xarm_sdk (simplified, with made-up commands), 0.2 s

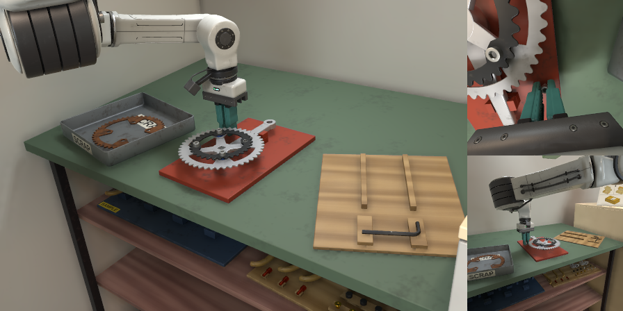R 753 250 32, 0 0 -100, -25 97 0, 11. Base. Camera 131 -680 575, 49 72 -48, 80 -60 -9
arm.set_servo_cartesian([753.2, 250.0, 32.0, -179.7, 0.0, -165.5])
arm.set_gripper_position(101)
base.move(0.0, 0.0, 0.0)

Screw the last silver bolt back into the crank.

arm.set_servo_cartesian([753.4, 250.2, 46.6, -179.7, 0.0, -163.0])
arm.set_gripper_position(2)
base.move(0.1, 0.0, 0.0)
